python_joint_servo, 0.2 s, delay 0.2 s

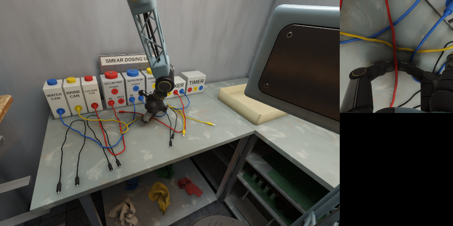R joints -17 79 -22 105 -36 -30 121, 688 -25 807, 35 3 -94, 34 -93 10, 0, tips 0 -14 158, 30 125 157, 0 9 161, -30 122 159. Torso joints 804. Camera 119 391 1332, 59 -58 -56, -67 -74 7
arm.servo_j([-0.295, 1.384, -0.380, 1.837, -0.626, -0.525, 2.106])
arm.gripper.move(0.000)
arm.move_thumb(0.000, -0.014, 0.158)
arm.move_index(0.030, 0.125, 0.157)
arm.move_middle(0.000, 0.009, 0.161)
arm.move_ring(-0.030, 0.122, 0.159)
torso.move(0.804)

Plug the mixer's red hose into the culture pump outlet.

arm.servo_j([-0.291, 1.355, -0.377, 1.864, -0.633, -0.527, 2.100])
arm.move_thumb(0.000, -0.011, 0.157)
arm.move_index(0.030, 0.123, 0.158)
arm.move_middle(0.000, 0.004, 0.158)
arm.move_ring(-0.030, 0.124, 0.157)
